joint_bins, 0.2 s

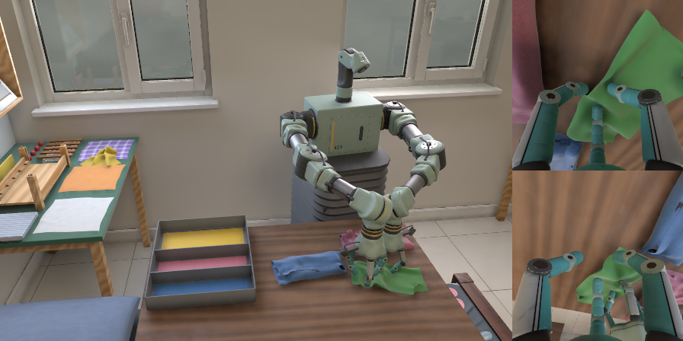R joints 93 12 -101 39 -113 104 13, 670 -171 85, 0 0 -100, -95 32 0, 50, tips 0 -33 146, 29 17 147, -28 16 147. L joints 90 -4 -107 56 -107 90 73, 577 -51 16, 0 0 -100, 75 66 0, 34, tips 0 25 146, 21 -12 147, -22 -13 146. Torso joints 239. Base. Camera 1580 -696 973, -86 18 -47, 22 98 -2

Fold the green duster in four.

128 128 128 128 128 128 128 89 128 128 128 128 128 128 128 128 128 128 128 128 128 128 128 128 48 128 125 128 126 130 128 129 129 128 128 128 128 128
